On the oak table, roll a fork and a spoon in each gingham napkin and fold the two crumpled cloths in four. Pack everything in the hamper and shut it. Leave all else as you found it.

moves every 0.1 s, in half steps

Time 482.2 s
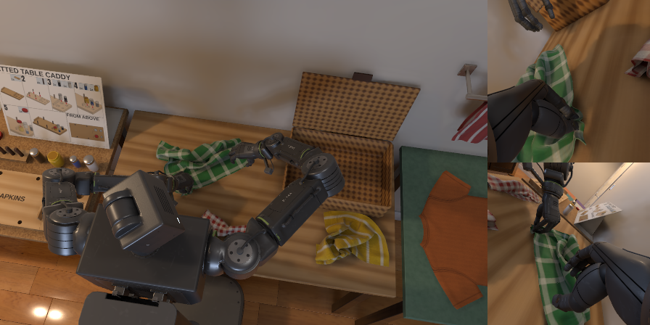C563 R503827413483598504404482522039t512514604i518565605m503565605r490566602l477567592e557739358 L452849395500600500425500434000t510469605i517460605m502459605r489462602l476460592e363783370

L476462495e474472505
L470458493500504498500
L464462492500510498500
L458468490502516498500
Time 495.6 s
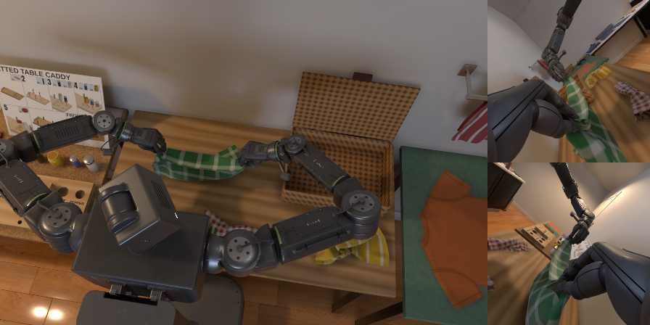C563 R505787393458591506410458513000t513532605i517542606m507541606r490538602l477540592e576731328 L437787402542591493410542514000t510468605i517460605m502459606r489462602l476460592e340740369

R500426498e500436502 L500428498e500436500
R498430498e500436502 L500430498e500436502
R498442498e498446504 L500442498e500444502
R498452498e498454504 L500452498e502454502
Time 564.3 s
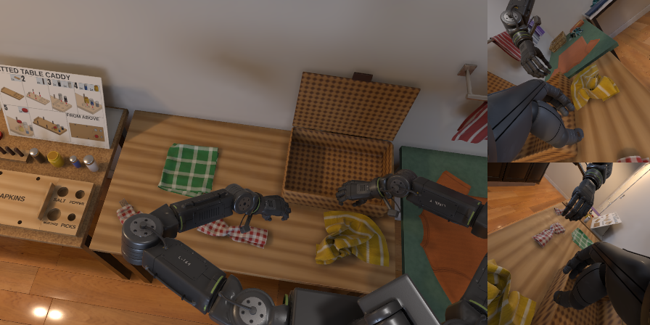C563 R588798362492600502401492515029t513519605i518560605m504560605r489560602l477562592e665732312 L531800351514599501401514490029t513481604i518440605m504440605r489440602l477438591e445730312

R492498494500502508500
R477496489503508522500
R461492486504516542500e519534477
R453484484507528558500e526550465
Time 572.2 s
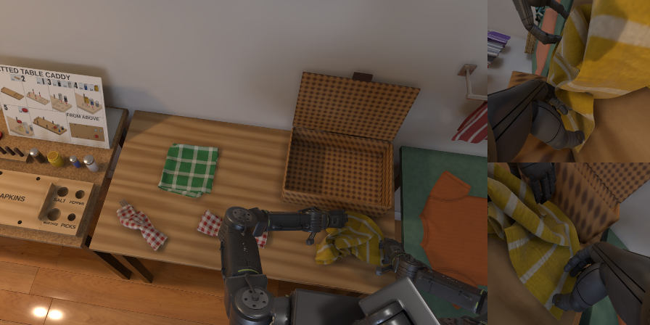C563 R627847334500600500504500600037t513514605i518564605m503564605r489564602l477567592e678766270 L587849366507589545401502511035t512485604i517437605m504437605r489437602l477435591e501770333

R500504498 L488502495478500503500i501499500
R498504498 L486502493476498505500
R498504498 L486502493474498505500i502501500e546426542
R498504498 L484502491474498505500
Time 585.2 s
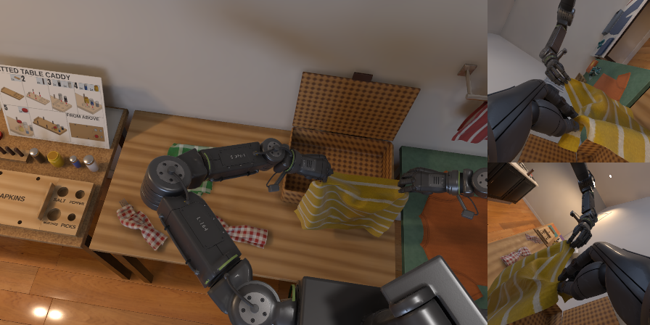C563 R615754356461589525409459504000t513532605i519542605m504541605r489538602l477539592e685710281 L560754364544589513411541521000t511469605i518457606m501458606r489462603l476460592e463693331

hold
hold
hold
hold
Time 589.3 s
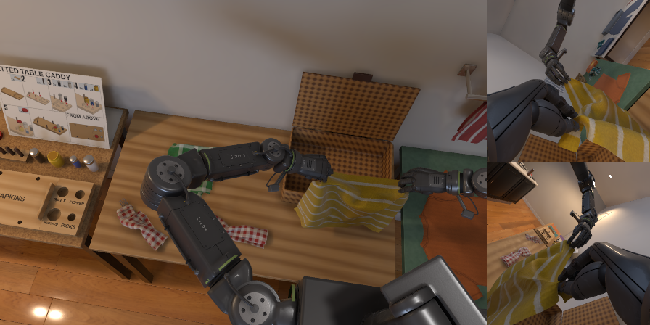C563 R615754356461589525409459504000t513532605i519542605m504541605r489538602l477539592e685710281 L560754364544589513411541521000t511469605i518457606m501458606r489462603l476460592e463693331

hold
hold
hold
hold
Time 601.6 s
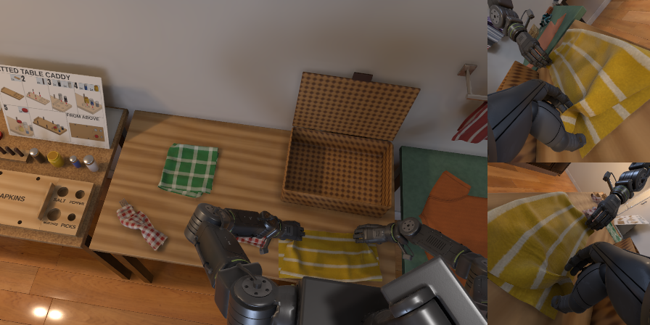C563 R613846346497599516400497503042t513512605i517567605m503567605r489567602l477569592e655751292 L546846349505599516400504505043t512489604i517433606m503433605r490433602l477431592e482744325

R500480500 L500470498498500500500
R502468500498500500500e522476509 L502452492
R500460498 L507444484496500500500
R496456496496500500500 L514448465494500502500
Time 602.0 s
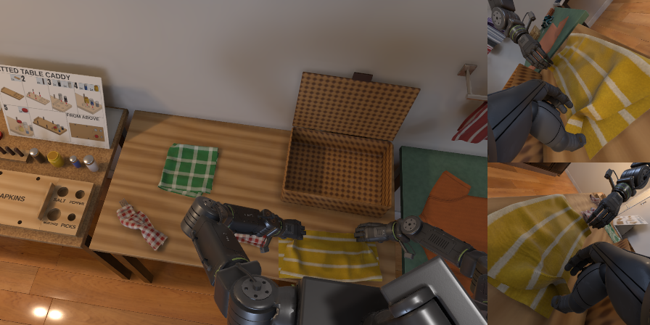C563 R613842346497599516400497503042t513512605i517567605m503567605r489567602l477569592e659747293 L546840348505599515400504505043t512489604i517433606m503433605r490433602l477431592e480739328

R488456497494500500500 L522460451492500502500
R478460497492500498500 L527472439490500502500
R468466497490500498500 L531478435490500502500
R460472498490500496500 L533480432490500502500
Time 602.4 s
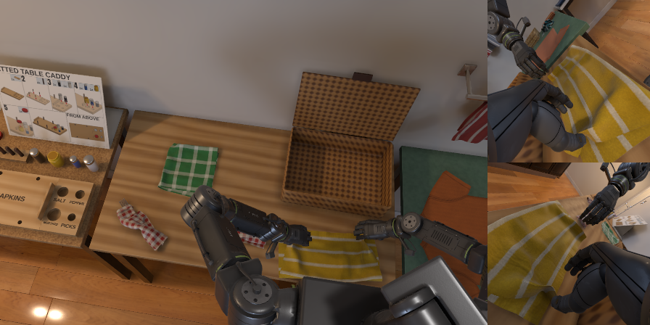C563 R611836346498599512400497504042t513512605i517567605m503567605r489567602l477569592e662743295 L550835339503599510400503505043t512489604i517433606m503433605r490433602l477431592e481733333

R458476498490500496500 L533482432492500504500
R458478498490500496500 L529484435492500504500e535484522
R462480496490500498500 L527484441494500502500e535486520
R468482497492500498500 L524486451494500502500e531490515
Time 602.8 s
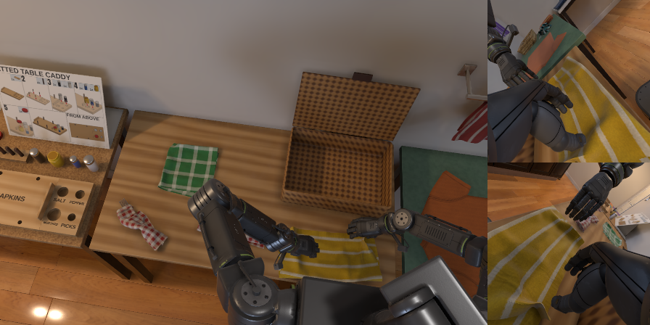C563 R604832346500600506400499504042t513512605i517567605m503567605r489567602l477569592e660740299 L555832329501600506400501504043t512489604i517433606m503433605r490433602l477431592e486730336

R474486497 L518488461e525494511
L511492473496500502500e514496505
Le508498504
R496496498
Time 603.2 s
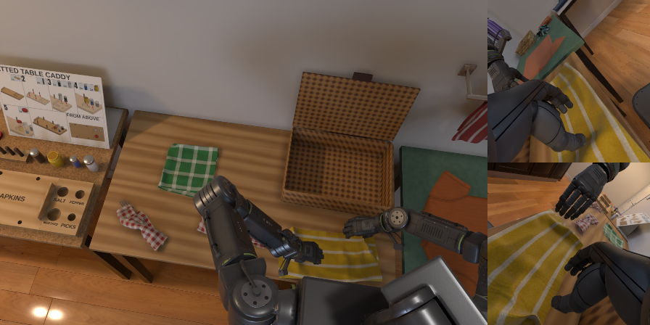C563 R601831346500600504400500504042t513512605i517567605m503567605r489567602l477569592e659739301 L558831324500600504400500504043t512489604i517433606m503433605r490433602l477431592e489730337

hold
hold
hold
R494502498 L506502496
R486506499498500500500 L514506493
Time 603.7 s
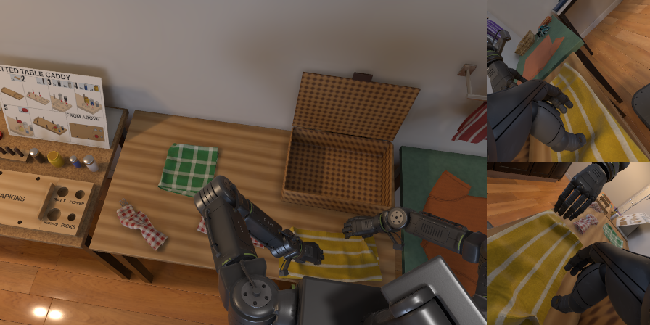C563 R600831346500600504400500504042t513512605i517567605m503567605r489567602l477569592e659739301 L558831324500600504400500504043t512489604i517433606m503433605r490433602l477431592e489730337

R476510501 L526510489
R468512501e473508517 L532512489498500498500
R464514502 L535514486
R464514502498500500500 L535514486498500500500
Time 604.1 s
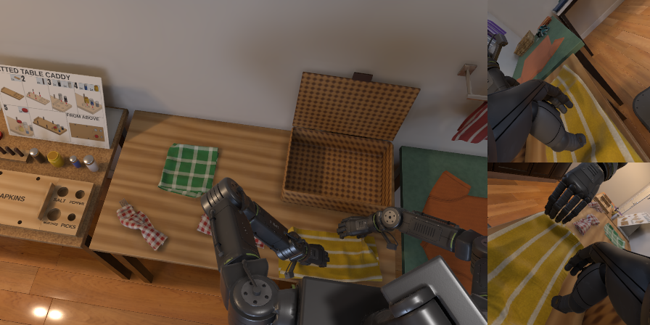C563 R596833346500600503400500504042t513512605i517567605m503567605r489567602l477569592e655741303 L563833322501600503400501504043t512489604i517433606m503433605r490433602l477431592e493732337

R462514502 L537514486498500500500
R462514500 L537514486
R462514500 L537514484
R462514500498500500500 L537514486
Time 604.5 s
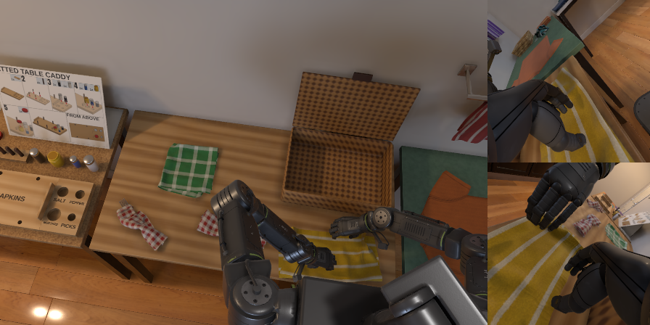C563 R590836347500600502400500504042t513512605i517567605m503567605r489567602l477569592e651743305 L569836320500600502400500504043t512489604i517433606m503433605r490433602l477431592e499735337

R464514500 L535514486498500500500
R462514502 L537514486
R464516502 L535516484
R466520502498500500500 L535516486
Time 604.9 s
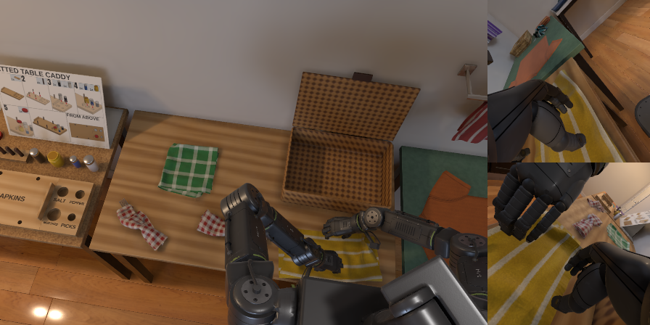C563 R584838347500600501400500504042t513512605i517567605m503567605r489567602l477569592e645746306 L575838318500600501400500504043t512489604i517433606m503433605r490433602l477431592e505738336

R470524499 L531522487
R478528499 L526528489
R484532499 L518534491e511536475
R488536499 L512536493500500500500e507538472
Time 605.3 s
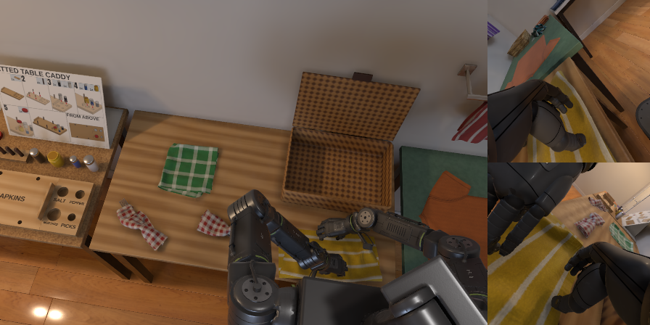C563 R581843347499600500400499504042t513512605i517567605m503567605r489567602l477569592e639749306 L579843317500600501400500504043t512489604i517433606m503433605r490433602l477431592e509742333

R492536498 L506536496e505536474
R492532498 L504534496
R496526498 L502530498
R500520498 L500524498
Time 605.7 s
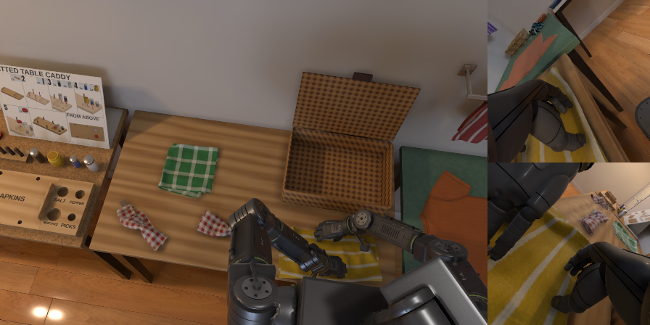C563 R580848347499600500400499503042t513512605i517567605m503567605r489567602l477569592e633753305 L580848317500600500400500504043t512489604i517433606m503433605r490433602l477431592e510747329

R500512498
hold
hold
hold
R500502498
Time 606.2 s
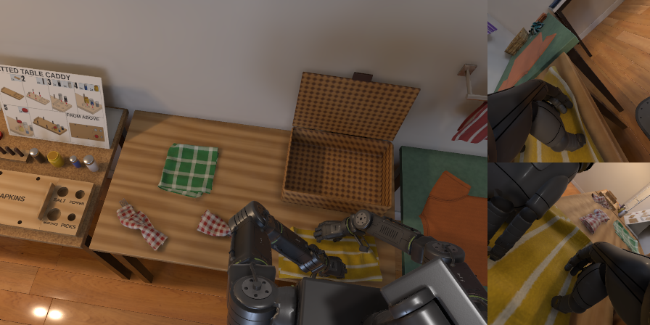C563 R580849347500600500400500503043t513511605i517566605m503567605r489567602l477569592e631754304 L580849317501600501400500504043t512489604i517433605m503434605r490433602l477431592e510749328

Rt500501500i501500500 Lt501499501i501500500
Rt500506500i500495500m500496500r500495500l500495500 Lt500494501i500505500m500504501r500505500l500504500
Lt500494500
Ri500495500m500496500r500495500l500495500 Li500505500m500505500r500505500l500504500
Rt500505500i500495500m500496500r500495500l500495500 Lt500494500i500506500m500506500r500505500l500504500
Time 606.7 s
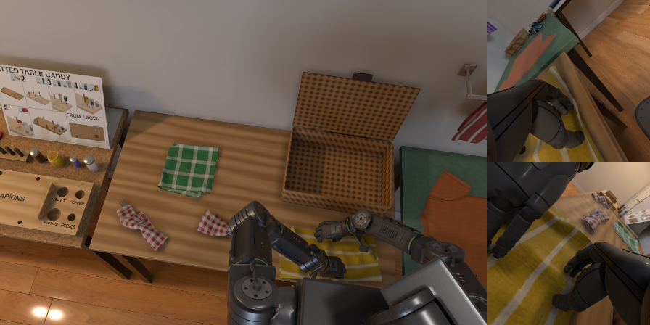C563 R580849347500600500400500503036t512514605i517562605m503563605r489562602l477564592e631754304 L580849317500600501400500504034t512485605i517437606m503437605r490438602l477435592e510748328

Rt500505500i500495500m500496501r500494500l500495500 Li500506500m500506500r500505500l500504500
Ri500495500m500496501l500495500 Lt500495500i500506500m500505500r500505500l500504500
Rt500506500i500495500m500496500r500494500l500495500 Lt501494500i500506500m500506500r500505500l500505500
Rt500506500i500495500m500495500r500494500l500495500 Lt501494500i500506500m500505500r500505500l500505500
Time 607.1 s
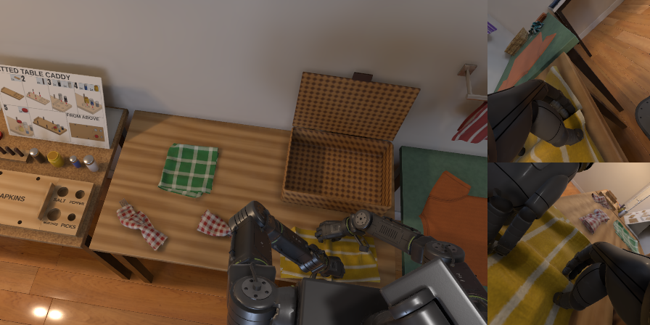C563 R580849348500600500400500503028t512517605i517557605m504558605r489555602l476557592e631754304 L580849317500600501400500504024t512481605i517444606m503444605r490444602l476441592e510748328

Rt500506500i500495500m500495500r500494500l500495500 Lt501494500i500506500m500505500r500505500l500505500
Rt500507499i500495500m500495500r500494500l501495500 Lt500493500i500507500m500506500r500505500l500506500
Rt500507499i500495500m500495500r500494500l501494500 Li500507500m500506500r500505500l500506500
Rt501507500i500494500m500495500r500494500l500495500 Lt500493500i500507500m500506500r500505500l501506500
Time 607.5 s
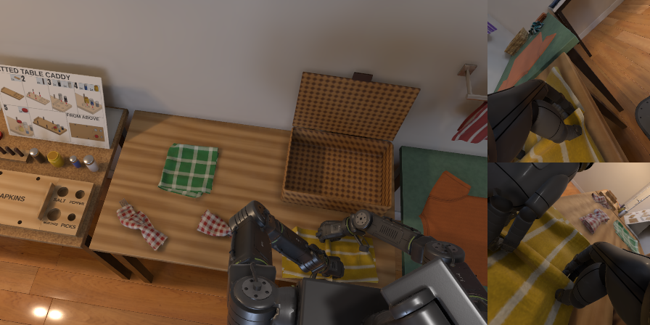C563 R580849348500600500400500503016t512523604i517551606m504552605r489548603l477551592e631754304 L580849317500600501400500504012t512476605i517451606m503451606r490450602l476448592e510748328

Ri500494500m500495500r500494500l500495500 Lt500492499i500507499m500506499r500505500l501506500
Rt500505500i500494500m500495500r500494500l500495500 Lt500492499i500508499m500506500r500505500l500506500
Rt500507499i500493499m500495500r500494500l500495500 Lt500496499i500508498m500506500r500505500l500506500
Rt500508499i500493499m500495500r501495499l500494500 Lm500506500r500505500l500506500
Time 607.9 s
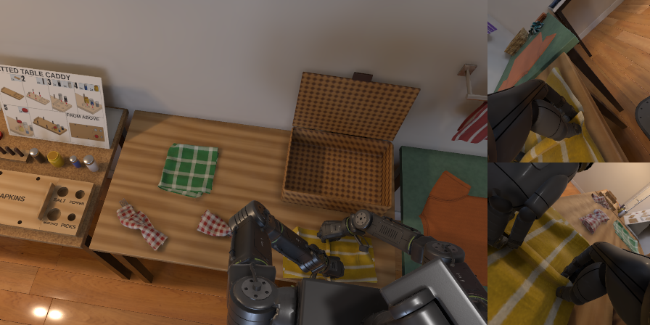C563 R580849348499600500400499503008t512526605i518547606m504547605r489541603l477545592e631754304 L580849317500600501400500504005t512474606i518457606m503456606r489455603l476455592e510748328

Ri500497499m500495500l500494500 Li500506498m500507499r500506500l500506500
Rt500502499m500495500 Lt501484496i499506498m501503498r500506500
Rm500494500r500499500 Lt503474491i499510496m501505497
Rt500505499i500497499m500498499 Lt504467485i498514493m501507495
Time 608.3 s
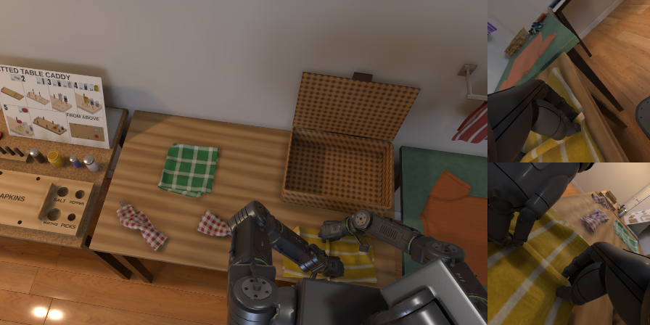C563 R579849347499600500400499503006t512525605i518546606m503542606r490539602l476540592e631754304 L580849317500600501400500504001t512472605i519459605m503458606r489460603l476460592e510748328

Rt501515496i499492497m500498498 Lt504468486i498515493
Rt503525491i499488495m500496497 Lm501509496
Rt504531486i499484493m501494496 Lt504469486m502508496
Rt503529487
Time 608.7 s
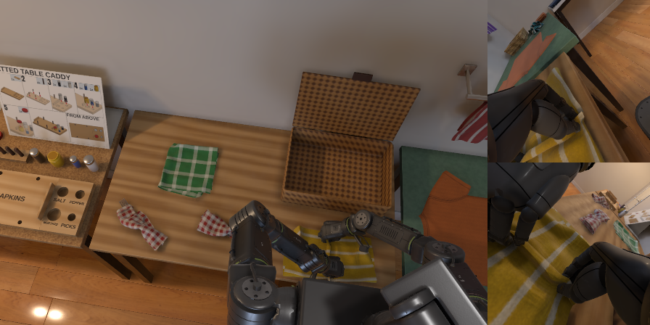C563 R580849347499600500400499503000t515531604i516545605m504543605r490538602l477540592e631754304 L580849317500600501400500504000t512471605i517458605m503458606r489460603l476460592e510748329

Li498516492m502509495
Rm500494497
hold
hold
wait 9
